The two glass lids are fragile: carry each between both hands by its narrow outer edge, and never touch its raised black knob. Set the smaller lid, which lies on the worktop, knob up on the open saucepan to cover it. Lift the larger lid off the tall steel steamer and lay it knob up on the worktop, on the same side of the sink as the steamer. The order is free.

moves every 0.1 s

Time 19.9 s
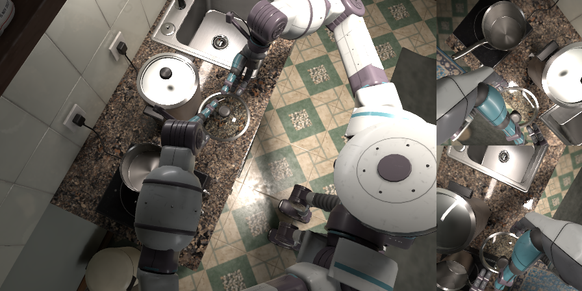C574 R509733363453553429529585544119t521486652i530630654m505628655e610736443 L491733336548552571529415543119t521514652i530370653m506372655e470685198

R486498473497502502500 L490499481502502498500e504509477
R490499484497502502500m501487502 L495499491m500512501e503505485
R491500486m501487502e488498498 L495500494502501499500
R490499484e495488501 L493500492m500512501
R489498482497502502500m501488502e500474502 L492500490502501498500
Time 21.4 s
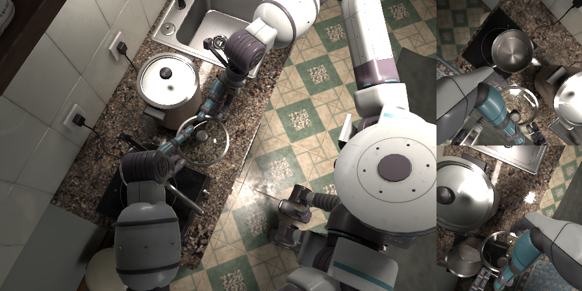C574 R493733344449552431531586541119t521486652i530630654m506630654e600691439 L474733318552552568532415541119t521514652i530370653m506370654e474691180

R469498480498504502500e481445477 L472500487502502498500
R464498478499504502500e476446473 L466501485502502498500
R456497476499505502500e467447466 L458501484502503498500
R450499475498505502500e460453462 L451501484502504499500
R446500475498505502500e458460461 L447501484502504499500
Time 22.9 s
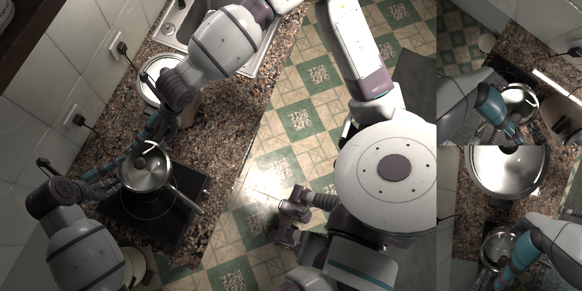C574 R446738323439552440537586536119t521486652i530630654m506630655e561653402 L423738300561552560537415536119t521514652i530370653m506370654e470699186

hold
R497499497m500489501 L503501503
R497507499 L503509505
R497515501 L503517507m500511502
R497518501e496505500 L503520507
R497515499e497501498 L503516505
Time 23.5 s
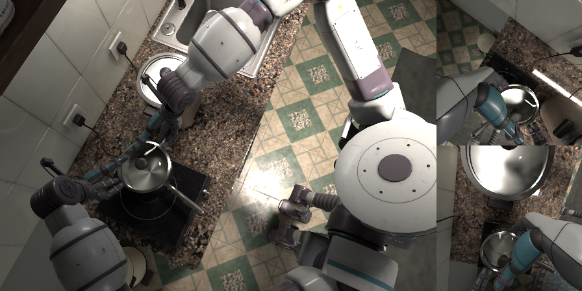C574 R446743324439552440537586536119t521486652i530630654m506630654e559654402 L423743301561552560537415536119t521514652i530370653m506369654e469701186

R498511497 L504513502m499512502
R499509496 L504510502
R498508497m500489502 L504509503
R497506497 L503508503
R496505497e498499497 L504507503
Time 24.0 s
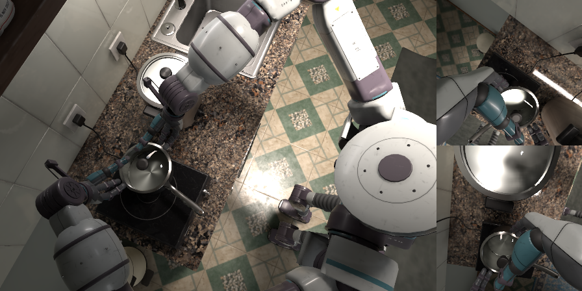C574 R446748324439552440537586536119t521486652i530630654m506628654e558655401 L423748301561552560538415536119t521514652i530370653m506372655e469703186

R496504496e498499497 L504506503
Rm500493502
Rm499495502 Lm500506501
R495502496 Lm499505501
Rm499496502 Lm499504501
Rm499497502 Lm499503502
R497502497m499498502 L502503503m499502502
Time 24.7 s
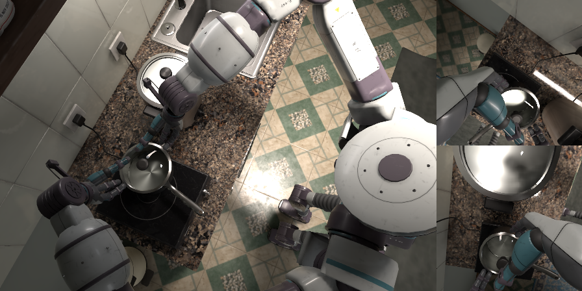C574 R446749324440553440538585537119t521486652i530630654m506626655e558654400 L423749301561553559538415537119t521514652i530370653m506374654e469703185

R500502500m499499502 L499504500m499501502
R503502503m499500502 L496504496
R506501506498501502500m499502501 L494502493m500499501
R506494506m499504500 L494494494m500497500
R504482504m500504498 L497483496m500496499e501492500
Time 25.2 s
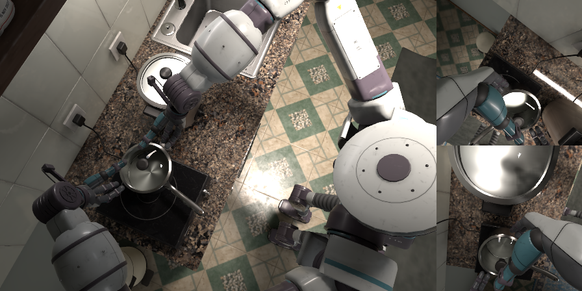C574 R448749326438551440536586535119t521486652i530630654m505627656e561654403 L420749298562551560536414536119t521514652i530370653m505374656e469705185

R502468502m501503498 L500468499m500496498e501485502
R502455501e507493500 L500454499e502480505
R501445501e517485499 L499445499e502478507
R501445502e517487499 L499445500e502477509
R502445506500499500500e515498508 L500446503e502478513
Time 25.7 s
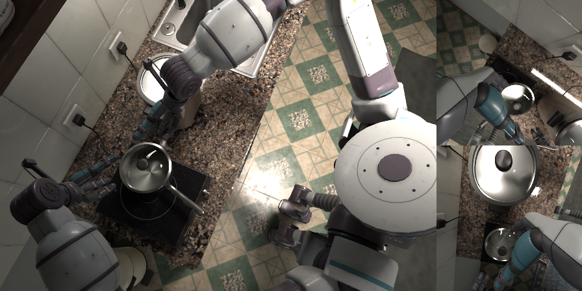C574 R449727327438550440536586535119t521486652i530630654m506630655e568648403 L420727298562550561536414535119t521514652i530370653m505370654e470695188

R504446513 L502444509e501477516
R506452525 L504451519500499500500e499476522
R509460535499498500500e519515524 L507459528
R512470543499497501500e521523530 L510470536500498500500
R512482552e524522529 L510481542500498500500
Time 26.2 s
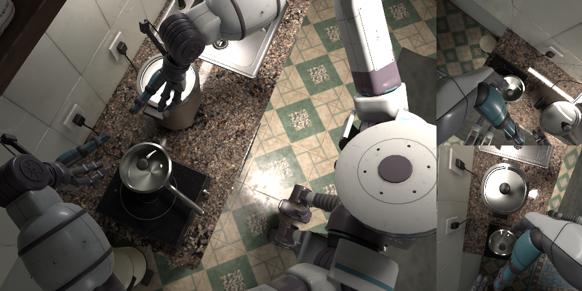C574 R453704339439550438535586536119t521486652i530630654m506630655e578653413 L422704308560550562535414536119t521514652i530370653m505370654e470684198

R513492554500498500500e524524528 L511492546500498499500
R513497555500497500500e522529529 L511495545501497500500
R514501554500497500500 L512499545501497500500
R514501555500498500500 L512500545500497500500
R515500554500498500500 L513500546500498500500
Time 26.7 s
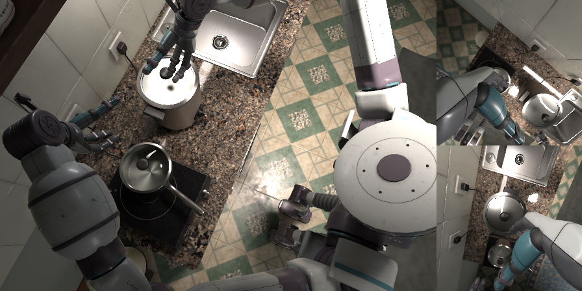C574 R460701367442550436533587537119t521486652i530630654m506630655e590665426 L428702331558550564533414537119t521514652i530370653m505370654e468681213

R514501555500498500500 L512500546500498500500e499496532
R514504554500498500500e518527518 L513504546501497500500e499494532
R512509553500498500500e516526516 L513509547501497500500
R510520548500498499500 L514519546500497500500
R506528538500498500500 L514529544500498500500
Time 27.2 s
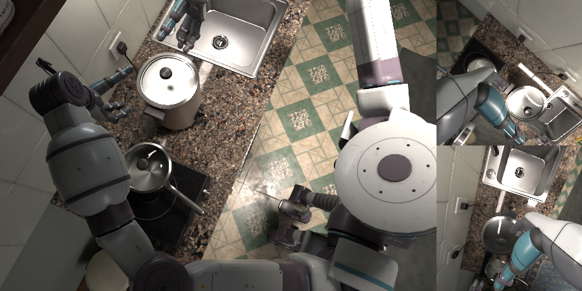C574 R467704391444550433532587538119t521486652i530630654m506630655e599677434 L434704352556550566532413538119t521514652i530370653m505370654e468679230

R502535524 L512534534
R498533511 L509533523501499500500
R496527501e500508503 L506527512e497509503
R497521496501500500500e499504501 L505521506
R499513496 L504513503
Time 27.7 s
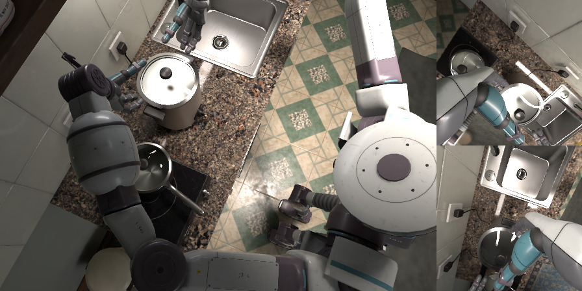C574 R467720399446550432531587539119t521486652i530630654m506630655e601683437 L440720366555550567531413539119t521514652i530370653m505370654e466685236

R500507499 L502507501
L500501501
hold
hold
hold
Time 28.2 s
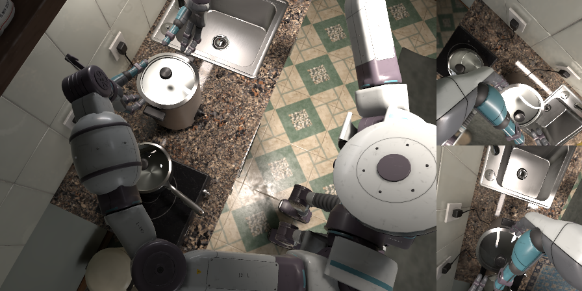C574 R467722399446550433531587539119t521486652i530630654m506630655e601684437 L440722366554550568531413539119t521514652i530370653m505370654e465686235

hold
hold
R500500500
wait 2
R498505498 L501507503
R496510496 L503513506
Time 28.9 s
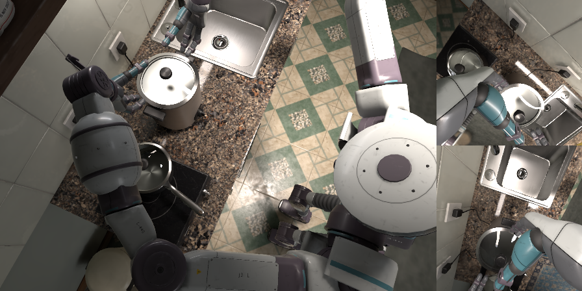C574 R466722398446550433531587539119t521486652i530630654m506630655e601684437 L440723367554550568531413539119t521514652i530370653m505370654e465687236

R496512495 L503515507
R496510497 L501511504
R499508499 L500508501
R500506499 L501506499
R501505499m500502500 L501504500
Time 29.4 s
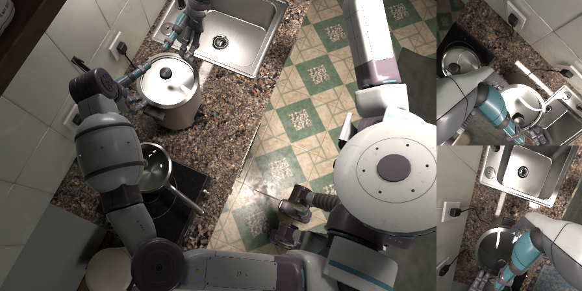C574 R465726397446550433531587539119t521486652i530630654m506627655e599686437 L441727368554550568531413539119t521514652i530370653m506371654e465689236

R500505499 L500504500
Rm499504500
Rm499506500 Lm500497500
Rm499508499
Lm501495500
Rm499509499 Lm501494500
R499502500m499510499 L498501500
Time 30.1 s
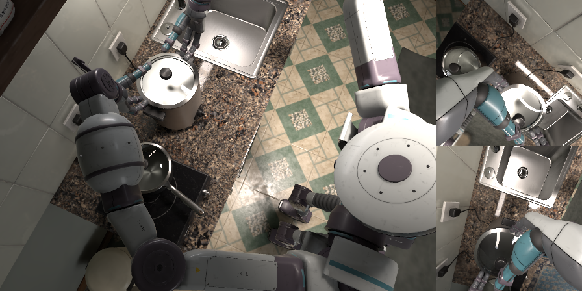C574 R465727397446551433532586540119t521486652i530630654m506626655e599686437 L441728368554550567532414539119t521514652i530370653m506373655e465689236

R499500500m499511499 L496498496m500493500
R499499500m499511499 L493499493m500493500e500497495
R499500499m499511498 L493503492m500499500
L496506496500500500500m500503500
L501509501
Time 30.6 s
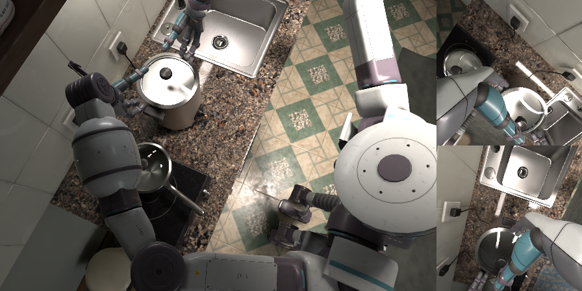C574 R465726397446550433532586539119t521486652i530630654m505631654e599685437 L439729365554550567531413539119t521514652i530370653m506367655e464689234

R499504499 L504505506
R498504498m500507499 L504503507
R496504496m500507499 L503500506
R495504495 L502500503
R495504495 L501498502i500501500
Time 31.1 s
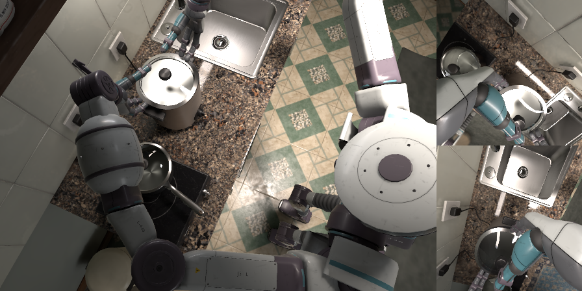C574 R465726397446551433532586540119t521486652i530630654m505632654e598685437 L441730367554550567532414539119t521514652i530369653m506368654e464690236

R495504495m501506500 L500495502m499502500
Rm501505500 L500491502i500502501
R496503496 L500488501
R498503498m501503501 L500488500m500504501
R499502500 L499490500
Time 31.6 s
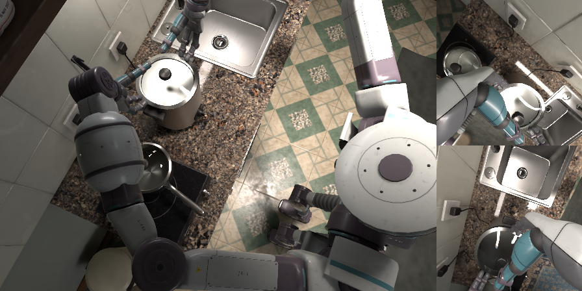C574 R464726396447552433533585541119t521486652i530630654m505633654e597684436 L441726368554550567532414539119t521514652i530371654m505367654e465688236

R502501503m501502501e508501502 L499492500
R505499507m501502500 L500495501m500505501
R508500511
R510503513m500498500 L502499502
R509506510m500497500 L503501503m501504500
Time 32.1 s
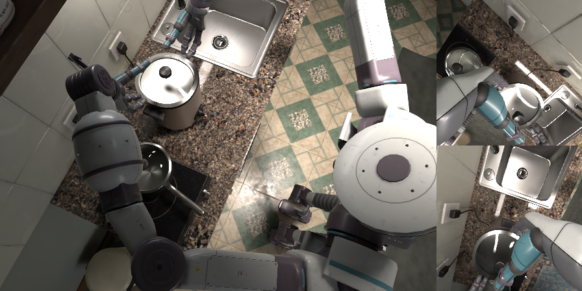C574 R466726399446550433532586539119t521486652i530630654m506634655e601686437 L441724368554550568531413539119t521514652i530371654m505369655e465687237

R504507504m500497500 L503502503
R497506497 L502502502
R492504491 L501502501i500499500m500503500
R492501489 L500501501e501496502
R494498492m499499500
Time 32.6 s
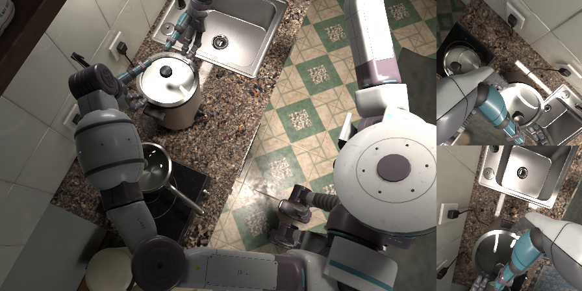C574 R466728399446550433532586539119t521486652i530630654m506632654e601686438 L442725369554550567531413539119t522514652i530371654m506368654e465687238

R497495495m499497501
R498494497 L502501501m500506501
R498490497m499493501 L501500501m499507501
R498488496m500492501 L500498500
R497486495m500490502 L499495498m499506501
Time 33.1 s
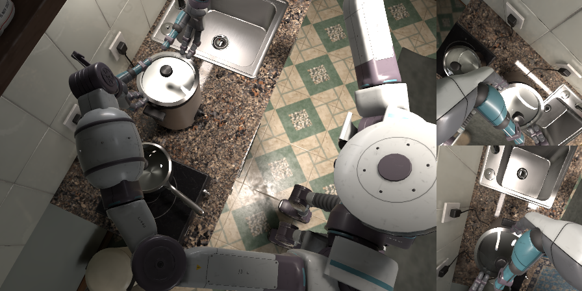C574 R466725398446551433532586540119t521486652i530630654m505636653e599685437 L442725370554550567532414539119t521514652i530372654m506369654e465687238

R498485496m500490502 L499491497m500507501
R498487497m500489502 L500491498
Rm500489502
hold
R499499499m501489501 Lm501508502
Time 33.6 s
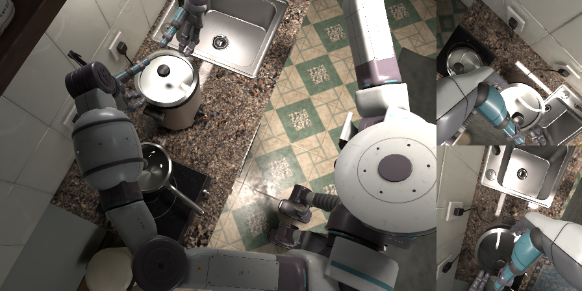C574 R465721397446551433532586540119t521486652i530630654m505632654e598683436 L441722368554551567532414539119t521514652i530372654m505368654e466686238

hold
Rm501489501 L502499501
Rm500489501 Lm500509501
R501498498 L504498501
R507493498499499501500 L511494501501499499500
